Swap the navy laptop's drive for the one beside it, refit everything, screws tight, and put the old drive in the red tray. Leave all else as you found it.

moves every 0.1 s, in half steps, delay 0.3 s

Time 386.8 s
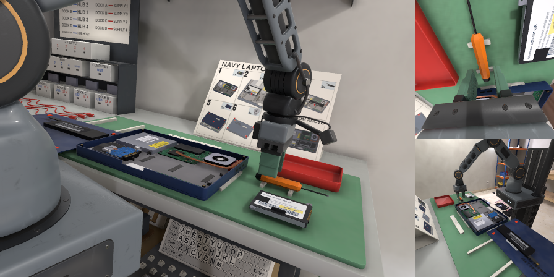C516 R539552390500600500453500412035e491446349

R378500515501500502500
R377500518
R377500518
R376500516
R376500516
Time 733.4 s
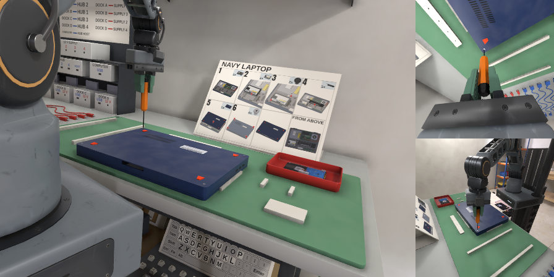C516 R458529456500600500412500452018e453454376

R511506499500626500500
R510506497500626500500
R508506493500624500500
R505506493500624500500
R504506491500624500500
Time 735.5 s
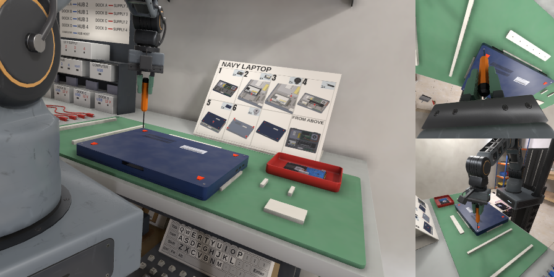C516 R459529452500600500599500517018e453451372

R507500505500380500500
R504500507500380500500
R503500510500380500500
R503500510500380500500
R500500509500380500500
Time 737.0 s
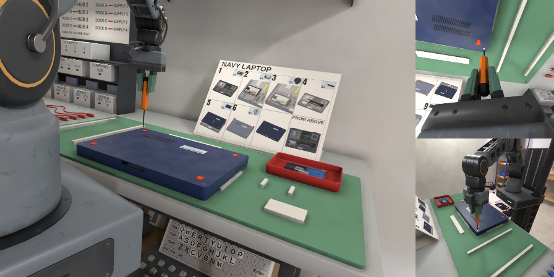C516 R459528457500600500401500490018e453454375

R497504495502428499500
R501506497500472500500
R500506500
hold
hold
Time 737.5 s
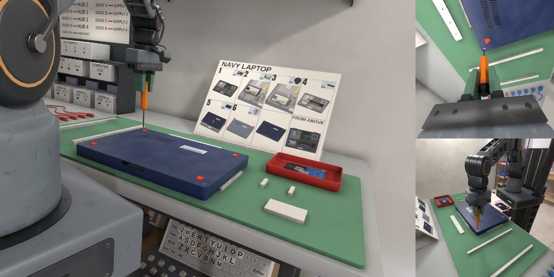C516 R457528456500600500443500418018e452454375

R504504503500550500500
R506506506500600500500
R507508505500622500500
R508508502500624500500
R510508501500624500500
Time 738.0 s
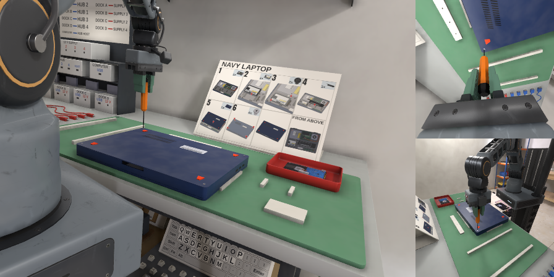C516 R458529456500600500426500432018e452454375

R511508499501624502500
R510508497501624502500
R509508495500622500500
R507508496498602501500
R504508495498580501500
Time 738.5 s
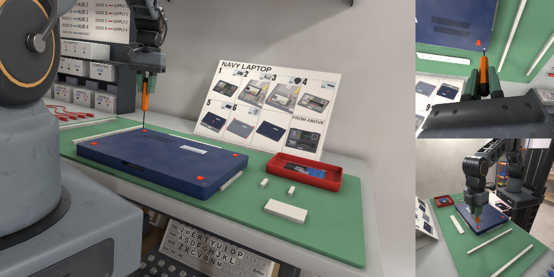C516 R460529456500600500407500536018e454454375

R502508495500570500500
R502508495500568500500
R502508495500568500500
R502508495498568501500
R500508496498566501500
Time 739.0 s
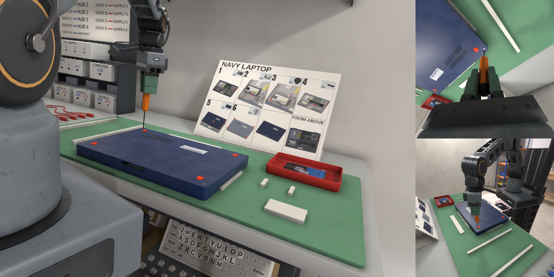C516 R461529455500600500462500593018e454453374

R500508496498566501500
R499508494500568500500
R497508495500568500500
R497508495498566501500
R498508497498566501500
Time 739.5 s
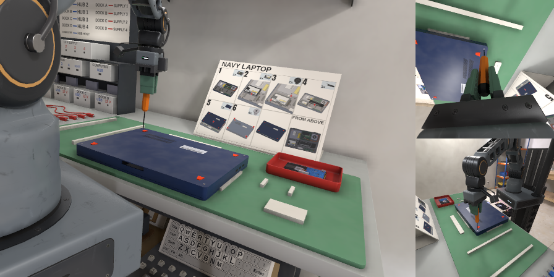C516 R461529454500600500521500598018e454452374

R495508496498568501500
R495508496500568500500
R495508496500566500500
R495508498498566501500
R495508498498568501500
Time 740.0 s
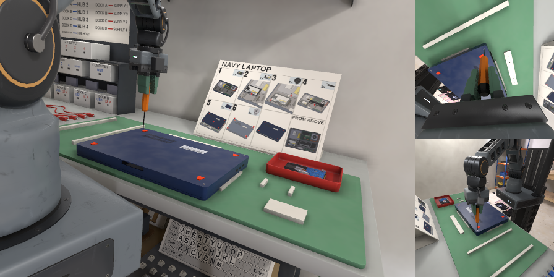C516 R461529453500600500573500568018e454451373

R495508498498564501500
R497508499500540500500
hold
hold
hold
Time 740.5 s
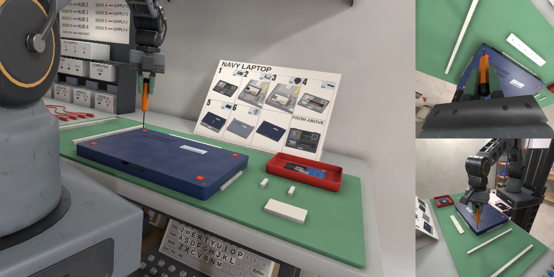C516 R459529452500600500598500518018e453451373

R500500500
R500494500500492500500
R503494501500452500500
R506494503500406500500
R507498505500382500500
R508500507500378500500
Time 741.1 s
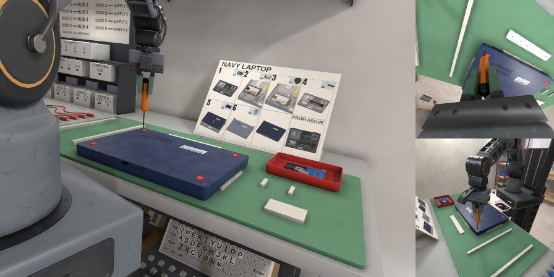C516 R459528452500600500598500521018e453451372

R507500508500378500500
R505500509500376500500
R500500509500376500500
R498500508500376500500
R498500508502378499500
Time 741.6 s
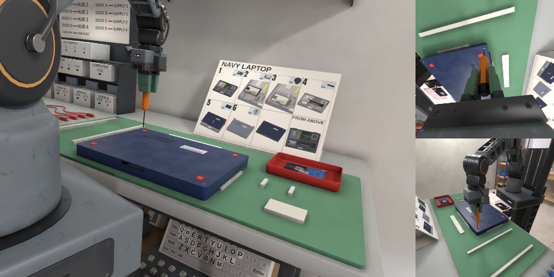C516 R461528453500600500540500592018e454452373

R496500509502378499500
R494500506500376500500
R491500505500376500500
R490500503500378500500
R491498500500378500500
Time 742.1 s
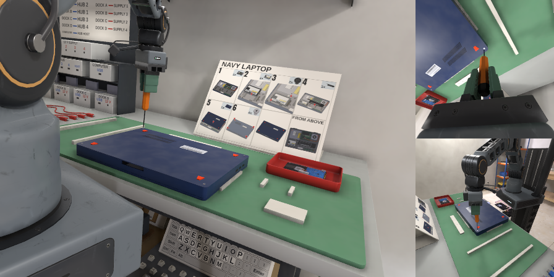C516 R461528456500600500427500568018e454454375

R491500500502376499500
R492500498502376499500
R493500495499376498500
R494498494499378498500
R495500491500378500500
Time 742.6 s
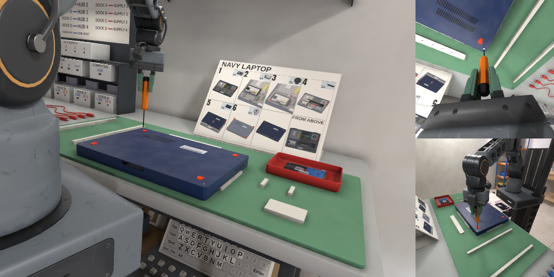C516 R458528457500600500407500463018e453454375

R497500490500376500500
R499500489500376500500
R500498491500378500500
R504498491500378500500
R507500492502376499500
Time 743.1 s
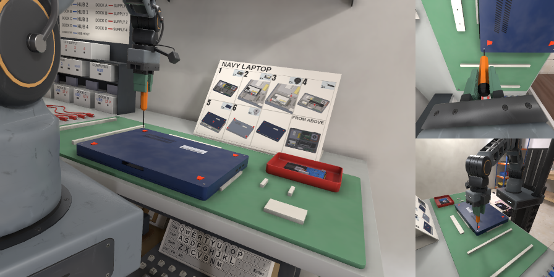C516 R457528455500600500493500400018e452452374

R508500493500376500500
R506500494500386500500
R505504497500428500500
R502508499500472500500
R500506500500494500500
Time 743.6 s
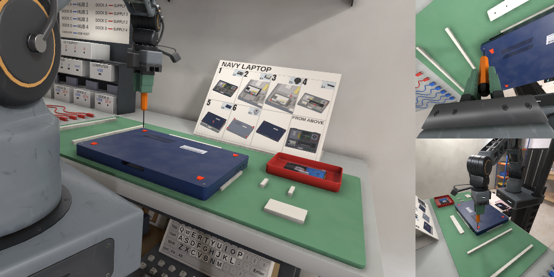C516 R458528452500600500586500450018e453451372

hold
hold
R498504501500528500500
R497506502500554500500
R497508502500566500500
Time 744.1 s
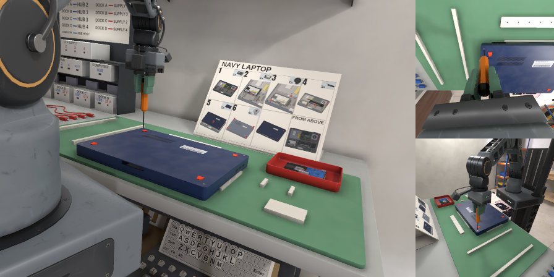C516 R458529452500600500595500470018e453451373

R497508504501568502500
R496508505501570502500
R497510506500570500500
R497510506500568500500
R498510505500568500500
